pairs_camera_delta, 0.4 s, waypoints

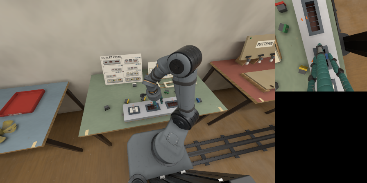R 166 103 764, 32 55 77, 62 50 -61, 52. Base. Camera 760, 0 -63 -78

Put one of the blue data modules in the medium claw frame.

position x=+12 y=-1 z=+3 rotation rx=+0.2 ry=+0.2 rz=-0.2 grip=-5 | base forward=+0 left=+0 turn_left=+0.0
